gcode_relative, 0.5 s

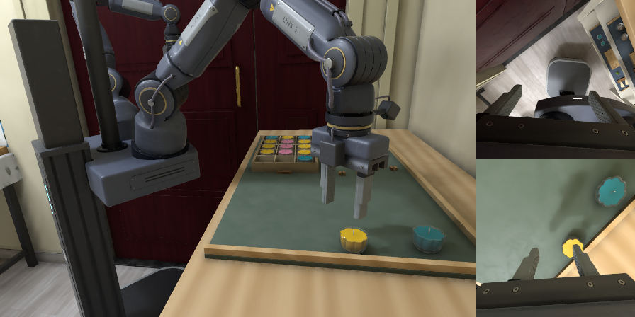R 127 -688 926, 1 1 -100, -13 -99 -1, 55. L 307 162 1097, 0 0 -100, 0 -100 0, 110. Base. Camera -286 -938 1166, 59 74 -32, 77 -63 -5

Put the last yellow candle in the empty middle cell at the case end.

T1 G91 G1 X-11.1 Y-22.3 Z-10.0 A-0.1 B0.2 C-0.4 S55.1
